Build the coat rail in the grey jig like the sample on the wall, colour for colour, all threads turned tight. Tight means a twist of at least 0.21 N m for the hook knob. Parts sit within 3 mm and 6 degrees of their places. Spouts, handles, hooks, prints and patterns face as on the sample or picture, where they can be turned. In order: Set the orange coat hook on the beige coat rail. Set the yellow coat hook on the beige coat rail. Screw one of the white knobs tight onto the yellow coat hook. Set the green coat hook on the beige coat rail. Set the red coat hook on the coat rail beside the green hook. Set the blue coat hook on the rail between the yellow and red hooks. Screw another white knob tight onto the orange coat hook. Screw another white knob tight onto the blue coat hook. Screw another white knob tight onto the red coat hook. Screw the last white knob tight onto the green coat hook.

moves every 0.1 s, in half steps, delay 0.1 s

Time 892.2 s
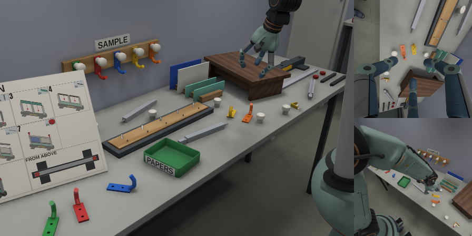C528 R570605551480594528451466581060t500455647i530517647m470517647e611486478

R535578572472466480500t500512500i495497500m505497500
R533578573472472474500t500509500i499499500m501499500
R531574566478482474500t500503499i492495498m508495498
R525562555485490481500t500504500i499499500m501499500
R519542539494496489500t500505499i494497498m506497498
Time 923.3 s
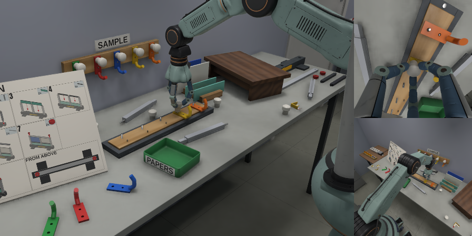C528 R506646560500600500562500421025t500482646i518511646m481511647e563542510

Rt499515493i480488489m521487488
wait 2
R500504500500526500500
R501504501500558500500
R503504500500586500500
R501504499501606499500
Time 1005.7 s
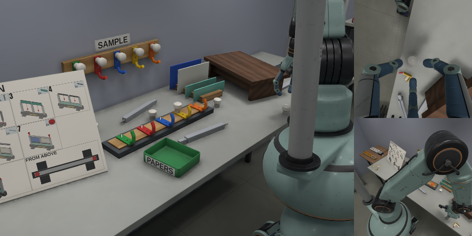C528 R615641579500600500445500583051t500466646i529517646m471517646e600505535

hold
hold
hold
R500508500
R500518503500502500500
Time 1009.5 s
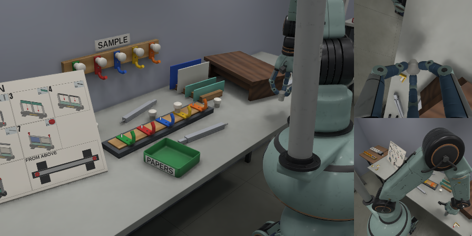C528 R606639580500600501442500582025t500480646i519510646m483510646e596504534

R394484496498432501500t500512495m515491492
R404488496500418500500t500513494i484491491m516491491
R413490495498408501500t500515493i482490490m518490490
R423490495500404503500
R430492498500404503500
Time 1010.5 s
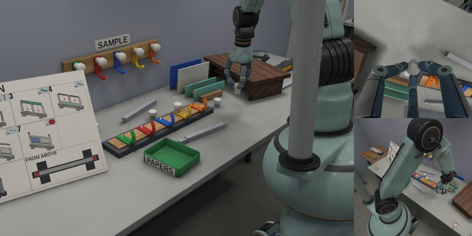C528 R562632577501600500423501436025t500480646i518510646m483510646e575500526

R429490496498402501500
R423490495498404501500
R414490497500412503500
R404488496500420503500
R403490495501434502500
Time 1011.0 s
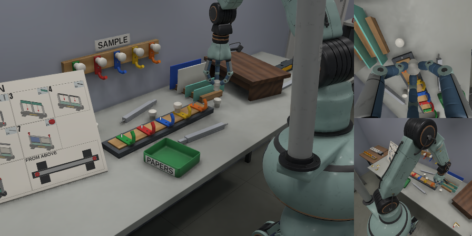C528 R540630576500600500500500400025t500480646i518510646m483510646e567502524

R408498494500452500500
R429518496500472500500
R453544499500484503500
R477554499500492503500
R493544500
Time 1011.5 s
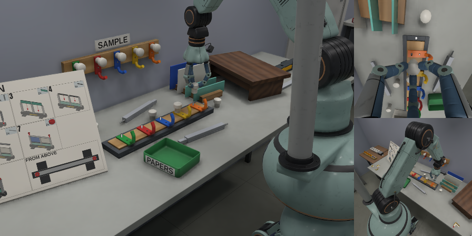C528 R521635575500600500534500406025t500480646i518510646m483510646e556508525

R500524500
hold
R500502500
hold
hold
hold
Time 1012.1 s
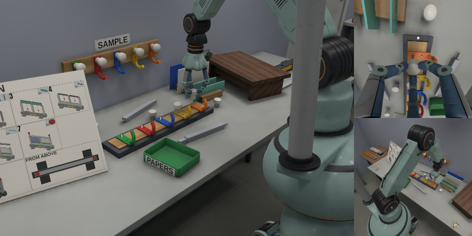C528 R520639575500600500534500406025t500480646i518510646m483510646e554512527

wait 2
R503506505500494500500
R506512508500490500500
R503516508499492498500
R502516506
R501518502502498499500
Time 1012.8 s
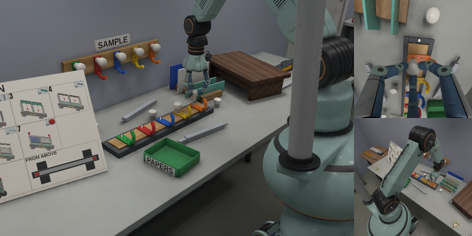C528 R521642576500600500539500408025t500480646i518510646m483510646e554513529

R502518499
R500516500
R500514500
hold
R500504500i482488490
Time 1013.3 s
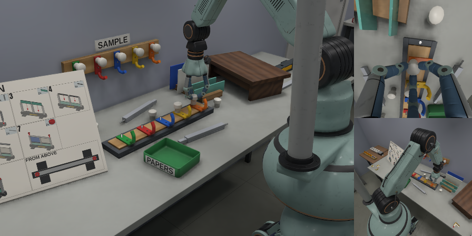C528 R521646576501600500540500408024t500480645i518511646m483510646e553516531

hold
hold
R500504500500526500500
R500504500500558500500
R500504500500588500500
R500504500500608500500
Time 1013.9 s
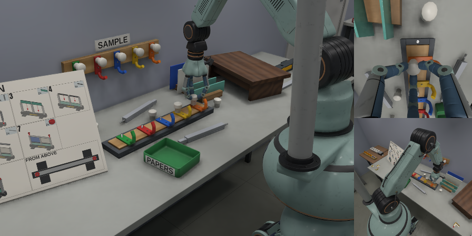C528 R521646576500600500520500402024t500480645i519510646m484510646e553516531

R499504498500620500500
R499504498500622500500
R499504498500620500500
R499504498500622500500
R499504498499622498500i481490490
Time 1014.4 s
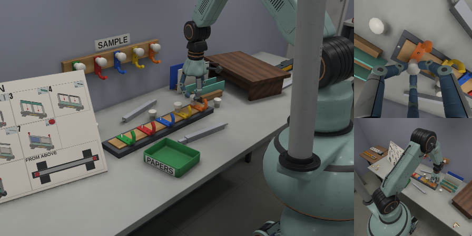C528 R521646576500600500424500435024t500480646i519509646m484510646e553516531

R499504498499622498500
R496504498500620500500
R496504498502620499500
R497504500502622499500
R496504501500622500500
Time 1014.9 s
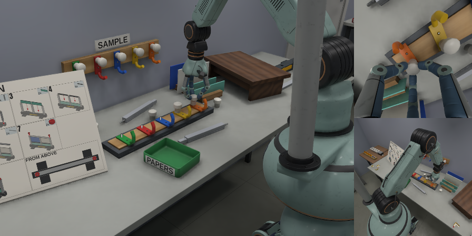C528 R521646576500600500408500540024t500479646i518509645m483509646e553516531

R496504501500620500500
R496504501500622500500
R496504501502622499500
R496504501502622499500
R496504501503622500500
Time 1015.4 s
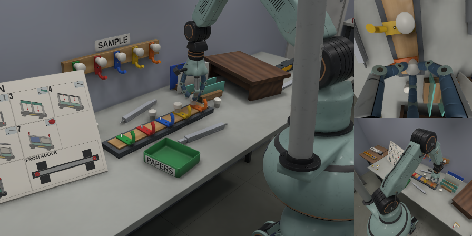C528 R521646576500600500496500600024t500479646i518510645m483509646e553516531

R497504502503622500500
R497504502502620499500
R497504502502620499500
R498504504502620499500
R498504504503622500500
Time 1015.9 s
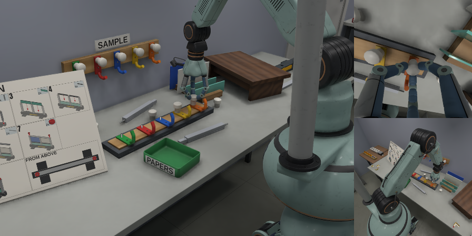C528 R521646576500600500588500547024t500480645i518510645m483510646e553516531

R498504504503622500500
R500504503500614500500
R500504503500572500500
hold
hold
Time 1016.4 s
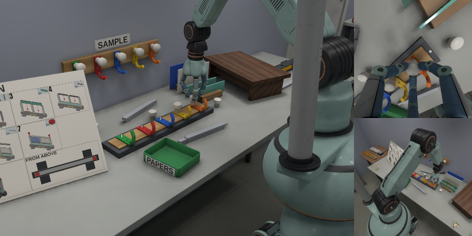C528 R521646576500600500589500454024t500480645i518511645m483510646e553516531

R500504503500502500500
hold
Rt500511496i487491493m514492493
Rt500504499i495497498m505497498
R500502503t500499500i501500500m499500500
R500502503500494500500t500497500i502501500m498501500
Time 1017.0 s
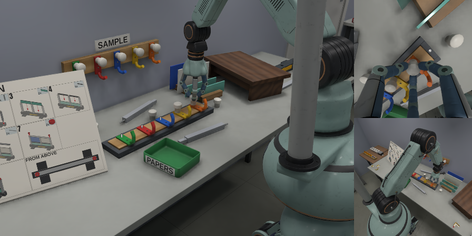C528 R521646576500600500587500451026t500480646i518511646m482511646e553516531

R500500503500484500500t500497500i502501500m498501500
R500498503500458500500
R500494500500428500500
R500496500500406500500
R500498500500392500500m501500499
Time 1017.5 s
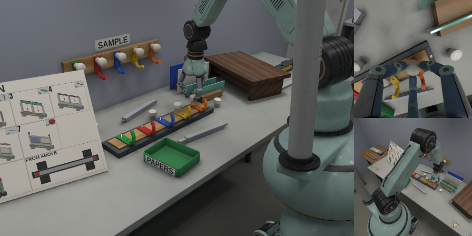C528 R521646576500600500599500490032t500477646i521512646m479512646e553516531

R500500500498384501500
R499500498498382501500
R500500500498382501500
R500500500498384501500
R500500500498384501500
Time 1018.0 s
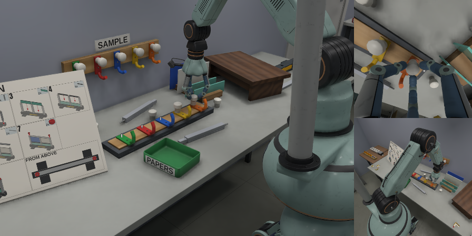C528 R521645576500600500555500583032t500477646i521512646m479512646e553515531

R500502500500384500500
R500500500500384500500
R502500499498382501500m499501501
R500500500498382501500
R500500500498382501500m499500500
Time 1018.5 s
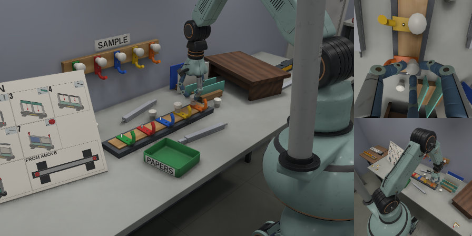C528 R521646576500600500452500588032t500476646i521512646m479512646e553516531

R500500500500384500500
R500500500500384500500
R500500500498382501500
R500500500498384501500
R500500500500382500500
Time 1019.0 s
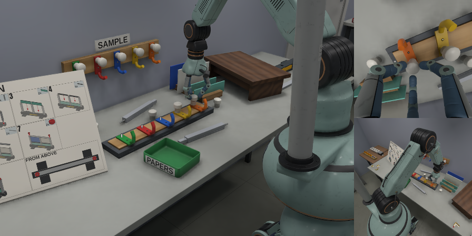C528 R521645576500600499400500498032t500476646i521512646m478512646e553516531

R500500500500382500500t500499500i501500500
R500500500498384501500t500498500m499501500
R500502500498384501500i502501501m499501501
R500502500500384500500t500498501
R500500500500384500500
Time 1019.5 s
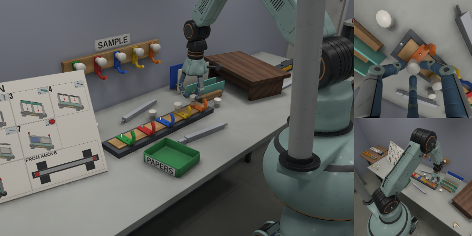C528 R521646576500600500456500410035t500475646i522513646m478513646e553516531

R500500500498384501500
R500502500498390501500
R500504500500430500500
R500502500500474500500
hold
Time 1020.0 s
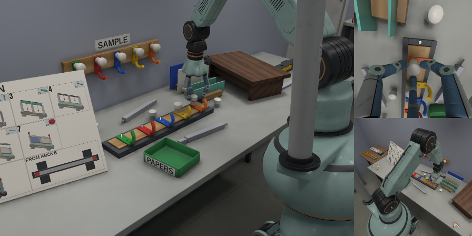C528 R521646576501600500539500408037t500473647i522513647m477513647e552516531

hold
Rt500506500i496497500m505497500
R500502500
R500504500500504500500t500506500i495497500m505497500
R500502500500512500500t500506500i499500500m502499500
R500502500500536500500t500503499i495498498m504497498
